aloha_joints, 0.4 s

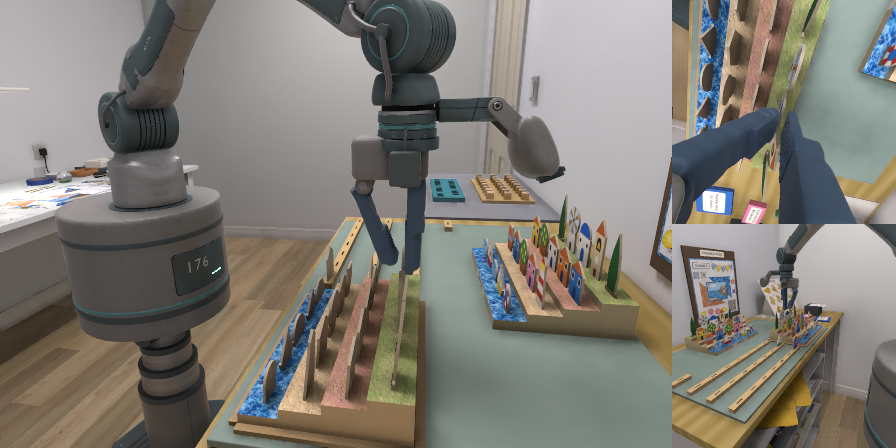R joints 14 46 75 0 59 60, 676 -164 145, 0 0 -100, 96 27 1, 8. Torso joints 170. Base. Camera 822 -616 335, -45 85 -29, 89 46 -3
[0.251, 0.796, 1.307, 0.005, 1.031, 1.047, 0.09, 0.170, 0.000, 0.000, 0.000]

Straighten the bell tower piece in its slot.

[0.308, 0.858, 1.075, 0.005, 1.202, 0.990, 0.22, 0.170, 0.000, 0.000, 0.000]
